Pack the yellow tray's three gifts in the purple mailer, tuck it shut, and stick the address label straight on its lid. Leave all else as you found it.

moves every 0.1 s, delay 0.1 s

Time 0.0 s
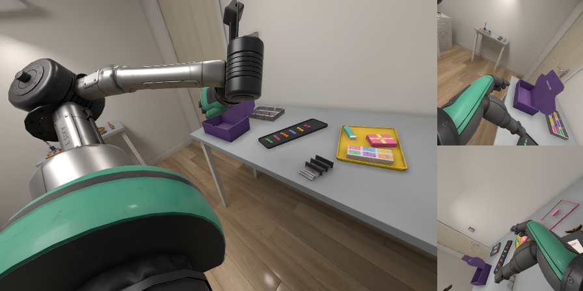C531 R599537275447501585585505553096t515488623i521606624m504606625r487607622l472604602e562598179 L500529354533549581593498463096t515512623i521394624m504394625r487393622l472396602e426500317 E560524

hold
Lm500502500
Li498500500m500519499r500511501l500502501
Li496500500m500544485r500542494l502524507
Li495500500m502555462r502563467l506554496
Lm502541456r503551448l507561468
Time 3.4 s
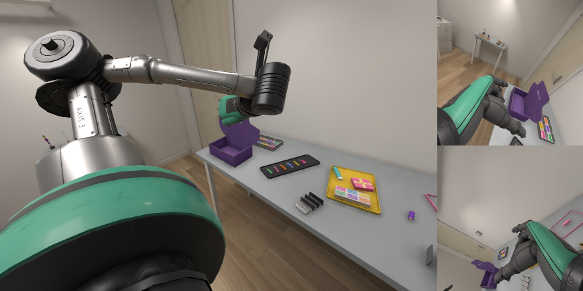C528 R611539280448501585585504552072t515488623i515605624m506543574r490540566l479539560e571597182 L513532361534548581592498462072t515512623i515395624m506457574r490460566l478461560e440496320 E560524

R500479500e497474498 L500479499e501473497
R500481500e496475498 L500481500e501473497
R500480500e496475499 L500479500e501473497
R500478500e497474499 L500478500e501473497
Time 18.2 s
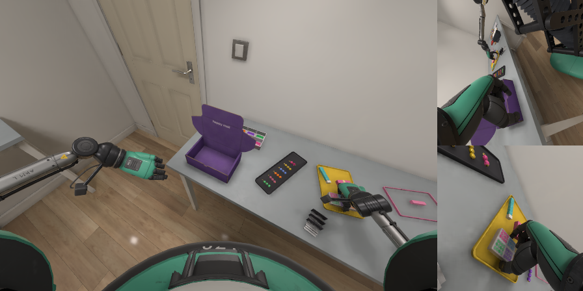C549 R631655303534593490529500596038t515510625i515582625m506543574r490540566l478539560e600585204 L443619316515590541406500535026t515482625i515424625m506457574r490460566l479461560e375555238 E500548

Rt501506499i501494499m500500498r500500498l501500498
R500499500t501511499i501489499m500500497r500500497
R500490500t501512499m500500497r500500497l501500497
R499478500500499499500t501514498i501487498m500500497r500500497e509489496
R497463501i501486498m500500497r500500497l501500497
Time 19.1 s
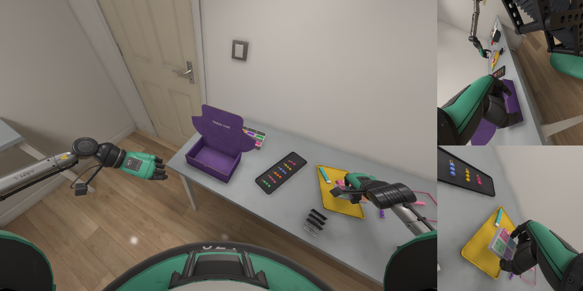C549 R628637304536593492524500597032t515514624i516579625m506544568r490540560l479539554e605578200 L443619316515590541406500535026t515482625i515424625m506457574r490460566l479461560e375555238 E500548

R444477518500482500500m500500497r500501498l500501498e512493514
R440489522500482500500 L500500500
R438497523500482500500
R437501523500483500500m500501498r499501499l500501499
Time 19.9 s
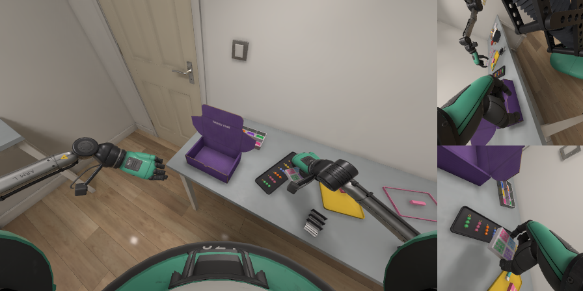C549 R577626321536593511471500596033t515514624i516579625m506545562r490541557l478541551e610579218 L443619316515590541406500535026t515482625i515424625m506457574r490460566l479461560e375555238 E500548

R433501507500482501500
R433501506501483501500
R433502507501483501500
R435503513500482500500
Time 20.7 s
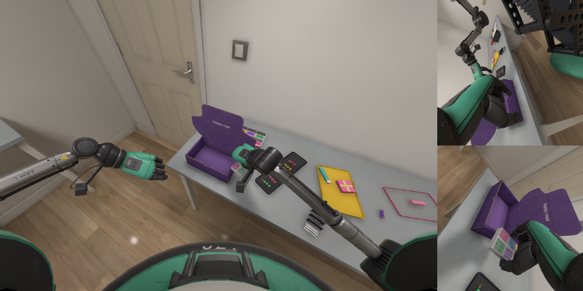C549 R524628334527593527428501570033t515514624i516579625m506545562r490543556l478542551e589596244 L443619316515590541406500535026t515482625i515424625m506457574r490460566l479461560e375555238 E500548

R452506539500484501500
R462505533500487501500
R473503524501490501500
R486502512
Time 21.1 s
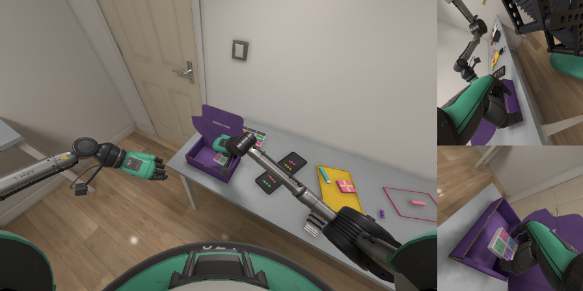C549 R506631349521593531416501554033t515514624i516579625m506545562r490543556l478542551e576595261 L443619316515590541406500535026t515482625i515424625m506457574r490460566l479461560e375555238 E500548

hold
R501500500
hold
hold
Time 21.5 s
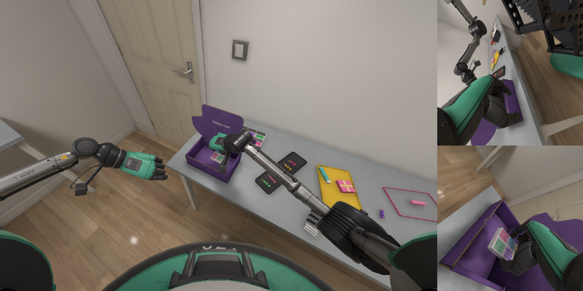C549 R503631351520593532414500551033t515514624i516579625m506545562r490543556l478542551e573594264 L443619316515590541406500535026t515482625i515424625m506457574r490460566l479461560e375555238 E500548

hold
R505510501500499501500
R509522501500498501500
R509535501
R503542500500499500500
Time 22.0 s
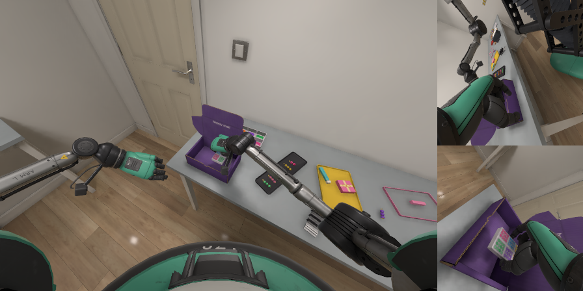C549 R505635351518593533413500550033t515514624i516579625m506545562r490543556l478542551e575594263 L443619316516590541406500535026t515482625i515424625m506457574r490460566l479461560e375555238 E500548

R500540499
R499532499
R500523500
R500516500
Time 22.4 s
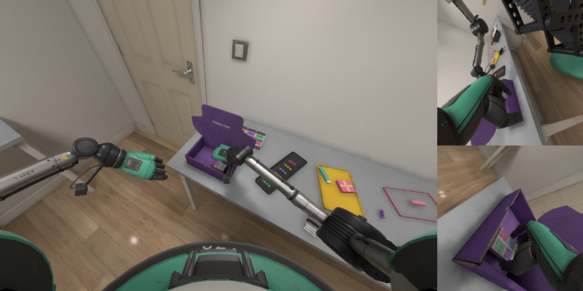C549 R506651351518593532413500549033t515514624i516579625m506545562r490543556l478542551e573596261 L443619316515590541406500535026t515482625i515424625m506457574r490460566l479461560e375555238 E500548

R500508500
hold
hold
hold
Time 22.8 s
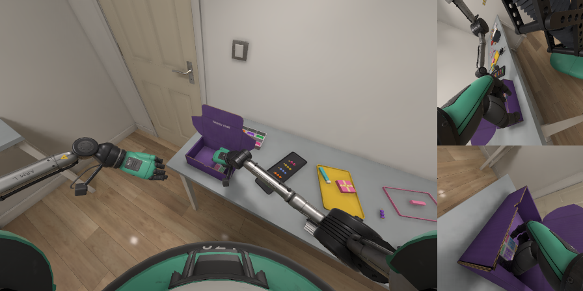C549 R506655351518593533413500549033t515514624i515579625m506545562r490543556l478542551e571597261 L443619316515590541406500535026t515482625i515424625m506457574r490460566l479461560e375555238 E500548

hold
Rt500507499i500493499
R501499500t500501500i500500501
R501498500t500499500i500501500
R500495500t500498500i500501500
R500486500t500498500i500502499
R500473500t500497500i500503500
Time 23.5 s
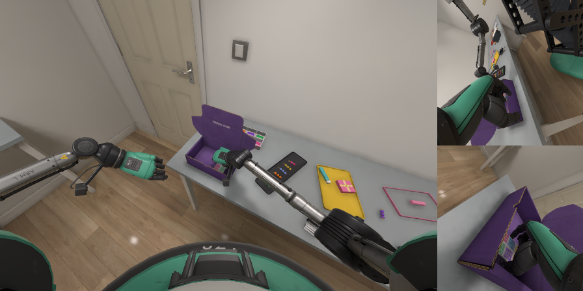C549 R506654351518593533413500549036t515512624i515581625m506545562r490543556l478542551e572597261 L443619316516590541406500535026t515482625i515424625m506457574r490460566l479461560e375555238 E500548

R500457501t500494500i500507500m500499504r500499504l500498503
R502447499m500499506
R512447491499503500500m500501507r500498507l501498506
R523455481499507500500m500500506l500500504
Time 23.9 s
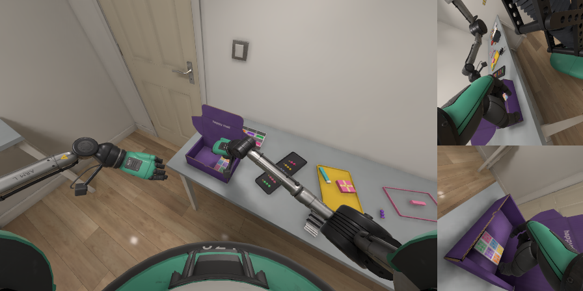C549 R507636351518593533413499550044t515506624i515587625m506544567r490542559l478540553e575595262 L443619316516590541406500535026t515482625i515424625m506457574r490460566l479461560e375555238 E500548

R536474470500511499500m500500505r500501503l501500502
R546490463500513499500m500499504r500500502l500500502
R552499462499514500500r500500502
R554501465499515500500r500499502
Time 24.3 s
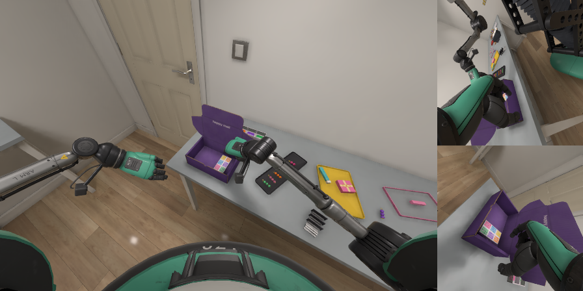C549 R522626338523593530422499562045t515505624i515588625m506544573r490541564l478540557e587594253 L443619316516590541406500535026t515482625i515424625m506457574r490460566l479461560e375555238 E500548

R557501471500515499500l500500501
R560501477500515499500e533482460
R562500485499515499500r500500501l501500501
R564500491499515499500
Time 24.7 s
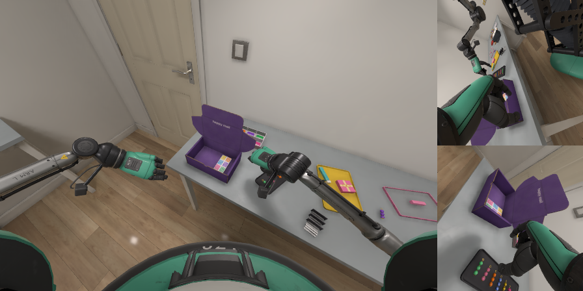C549 R546626326529593524437499577045t515505624i515588625m506543574r490540565l478540559e602588235 L443619316516590541406500535026t515482625i515424625m506457574r490460566l479461560e375555238 E500548

R565500495500515499500l501499501
R564500497500514499500
R564500498500514499500
R564499498500514499500
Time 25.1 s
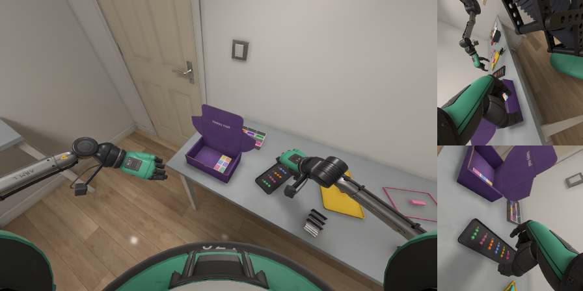C549 R573626324533593518454500589045t515505624i515588625m506543574r490540566l479539560e613577224 L443619316516590541406500535026t515482625i515424625m506457574r490460566l479461560e375555238 E500548

R564499498500514499500
R564499498499514499500
R564499498499514499500
R564499498500514499500
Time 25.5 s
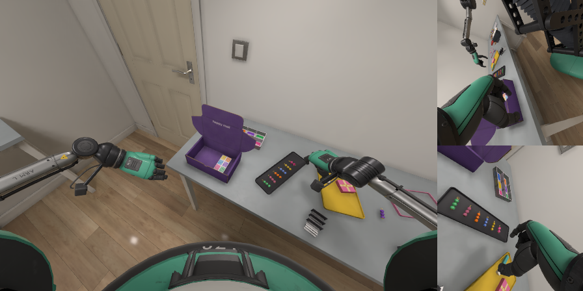C549 R596626323536593511470500595045t515505624i515588625m506543574r490540566l479539560e618567217 L443619316516590541406500535026t515482625i515424625m506457574r490460566l479461560e375555238 E500548

R564500498500514499500
R563503498500515499500
R558514498500515499500
R551525499500514499500
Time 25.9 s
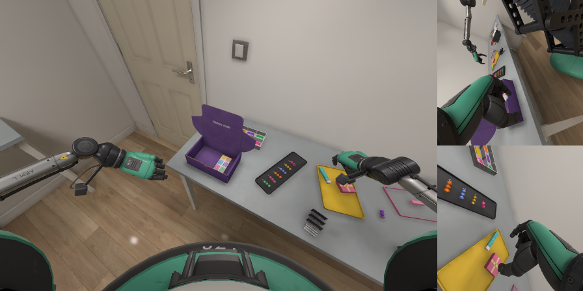C549 R626627321538593502493500600045t515505624i515588625m506543574r490540566l479539560e619565213 L443619316516590541406500535026t515482625i515424625m506457574r490460566l479461560e375555238 E500548

R538528499500510499500
R524522500500507499500
R511512499500504499500
R503504500
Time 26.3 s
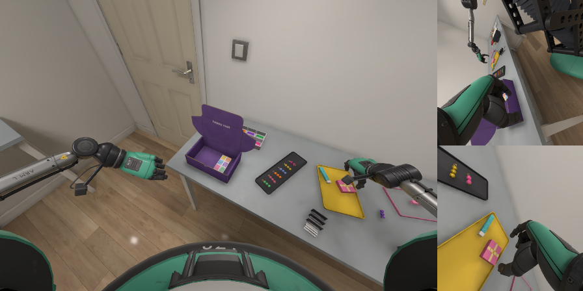C549 R640637320538592497507501600045t515505624i515588625m506543574r490540566l479539560e617569215 L443619316515590541406500535026t515482625i515424625m506457574r490460566l479461560e374555238 E500548

hold
hold
hold
R504512498
R509524497500499500500
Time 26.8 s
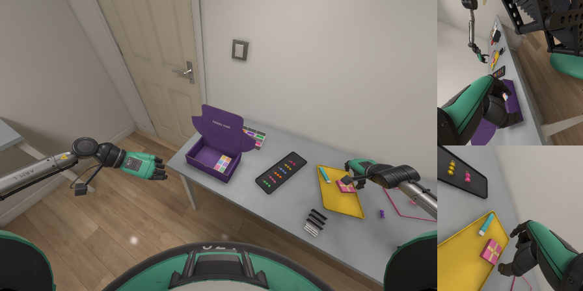C549 R641637320539592497507500600045t515505624i515588625m506543574r490540566l479539560e617570216 L443619316515590541406500535026t515482625i515424625m506457574r490460566l479461560e375555238 E500548

R510532496
R508533497
R504531498
R502525500
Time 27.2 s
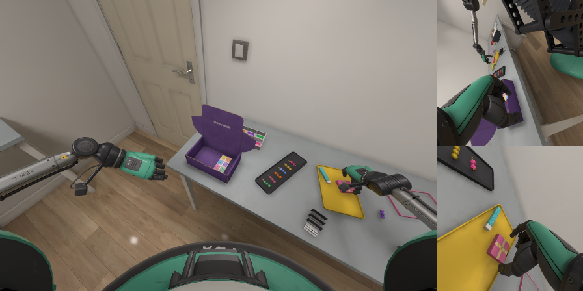C549 R644649319539592497507501600045t515505624i515588625m506543574r490540566l479539560e615574218 L443619316515590541406500535026t515482625i515424625m506457574r490460566l479461560e375555238 E500548

R500515500
hold
R500502498500500500500
R500502499i501501500
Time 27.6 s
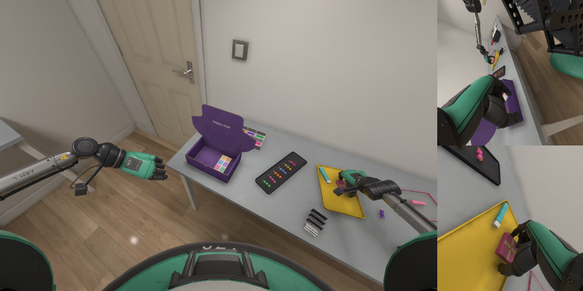C549 R645655319539592498506500600045t515505624i514587625m506543574r490540566l479539560e613577219 L443619316516590541406500535026t515482625i515424625m506457574r490460566l479461560e375555238 E500548

hold
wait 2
R500501499t501506500i501494500
R500499499t501512500i501488500
Rt501513500
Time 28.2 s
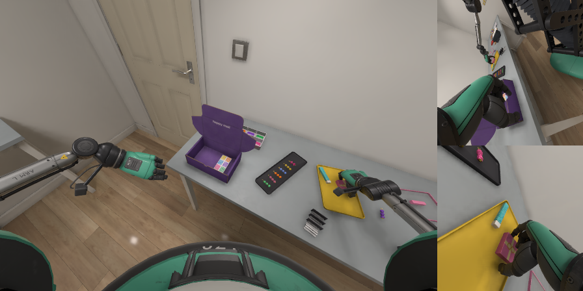C549 R645655319539592498507500600045t514506624i514587625m506543574r490540566l479539560e612577219 L443619316516590541406500535026t515482625i515424625m506457574r490460566l479461560e375555238 E500548

R501500499t500504500i500495500r500500499
Rt501507500i501492500m500500498r500500497l500500498
R500498499t501511499i501488499m500500497
R500490500t501512499m500500497r500500497l501500497
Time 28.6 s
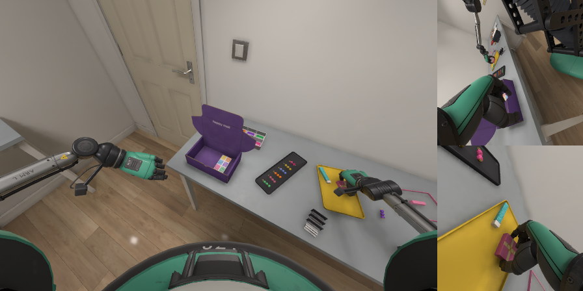C549 R645655319539592498506500600034t515513624i515580625m506543573r490540565l479539559e613577219 L443619316516590541406500535026t515482625i515424625m506457574r490460566l479461560e375555238 E500548

R500478501t500514498i501486498m500500497r500500497
R498464501500499500500m500500497r500500497l501501497
R493453500500498500500m500500497r500500497
R480448500500494500500m500500497r500500497l500500498
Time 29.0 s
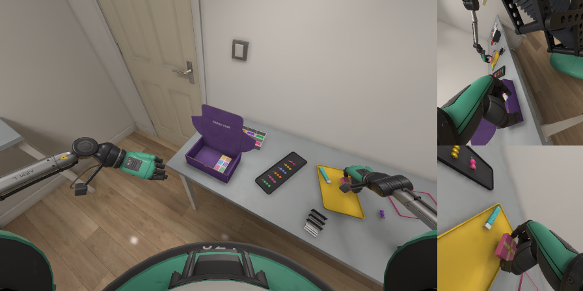C549 R644644319539592498506500600033t515514624i515579625m506544569r490540561l480539555e615573217 L443619316515590541406500535026t515482625i515424625m506457574r490460566l479461560e374555238 E500548

R465450501500490500500m500500497l500500498
R450462502499488500500m500500497r500501497l500500498
R441477503499488500500e503493498
R435490503500488501500m500501498l500501499
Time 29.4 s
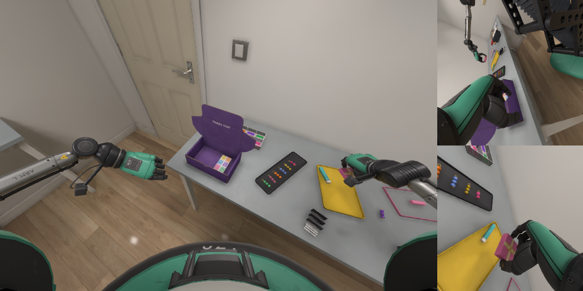C549 R628627320539592503492500600033t515514624i515579625m506544565r491541558l479540553e619564212 L443619316515590541406500535026t515482625i515424625m506457574r490460566l479461560e375555238 E500548

R433498503500487501500
R433501503500487501500m500501498r499501499l500501499
R434501503500488500500
R434501503500488500500
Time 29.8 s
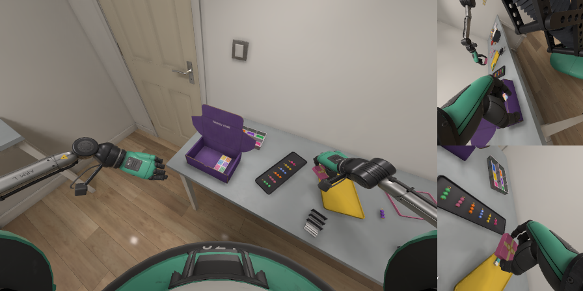C549 R604626321538592509476500597033t515514624i515579625m506545563r490541557l479541552e619565214 L443619316515590541406500535026t515482625i515424625m506457574r490460566l479461560e375555238 E500548

R433501503500488501500r500501499l500501499
R433500503500488501500
R433500503500488501500
R433501504500488501500
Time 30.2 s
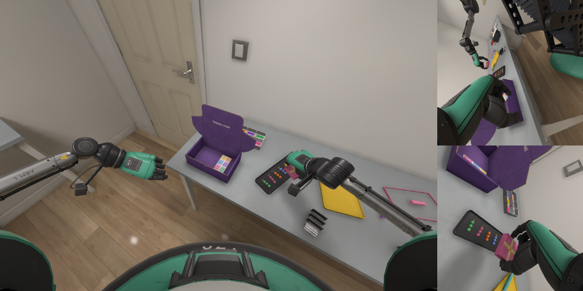C549 R573626323536592516458500591034t515514624i515579625m506545562r490543556l478542551e615574223 L443619316515590541406500535026t515482625i515424625m506457574r490460566l479461560e375555238 E500548

R434502507500487501500
R435502511500487501500
R436502516499487501500
R438503521500487501500
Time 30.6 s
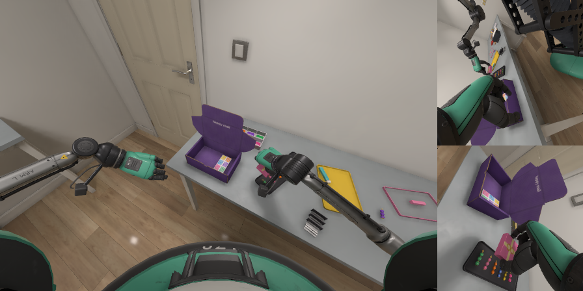C549 R549627326533592521444500583034t515514624i515579625m506545562r490543556l478542551e603588234 L443619316515590541406500535026t515482625i515424625m506457574r490460566l479461560e375555238 E500548

R439503525500487501500
R441504529500488501500
R444504534500488501500
R446505537500488501500
